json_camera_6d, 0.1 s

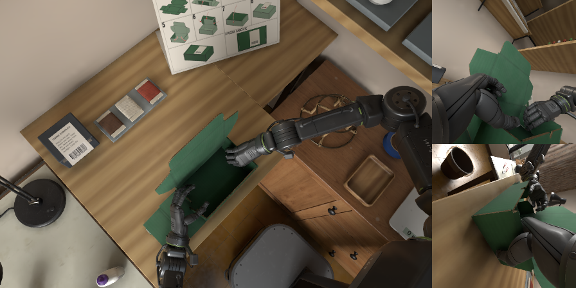R 64 31 962, -37 -11 92, -71 67 -21, 14, tips 12 29 103, 17 56 105, 3 55 105, -10 53 102, -24 53 92. L -51 148 853, 67 -64 38, 56 77 30, 54, tips 15 -6 105, 18 -72 105, 3 -72 105, -10 -73 102, -18 -55 91. Base. Camera 943, 6 -30 -95
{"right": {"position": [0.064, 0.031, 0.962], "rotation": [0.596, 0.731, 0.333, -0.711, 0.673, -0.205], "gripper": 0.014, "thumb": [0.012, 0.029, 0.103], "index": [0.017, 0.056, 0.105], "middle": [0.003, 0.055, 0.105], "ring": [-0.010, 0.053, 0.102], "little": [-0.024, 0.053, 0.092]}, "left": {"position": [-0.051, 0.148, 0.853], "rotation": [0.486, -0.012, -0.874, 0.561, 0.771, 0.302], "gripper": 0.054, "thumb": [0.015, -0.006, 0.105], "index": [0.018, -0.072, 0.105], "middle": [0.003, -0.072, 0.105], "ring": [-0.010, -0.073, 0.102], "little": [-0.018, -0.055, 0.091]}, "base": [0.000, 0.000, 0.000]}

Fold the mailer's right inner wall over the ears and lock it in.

{"right": {"position": [0.062, 0.032, 0.971], "rotation": [0.537, 0.721, 0.438, -0.732, 0.657, -0.183], "gripper": 0.000, "thumb": [0.017, 0.047, 0.096], "index": [0.017, 0.041, 0.100], "middle": [0.004, 0.046, 0.101], "ring": [-0.011, 0.050, 0.101], "little": [-0.023, 0.053, 0.092]}, "left": {"position": [-0.051, 0.149, 0.857], "rotation": [0.484, -0.008, -0.875, 0.562, 0.769, 0.304], "gripper": 0.056, "thumb": [0.008, -0.003, 0.104], "index": [0.018, -0.072, 0.105], "middle": [0.003, -0.073, 0.105], "ring": [-0.011, -0.073, 0.102], "little": [-0.022, -0.053, 0.092]}, "base": [0.000, 0.000, 0.000]}
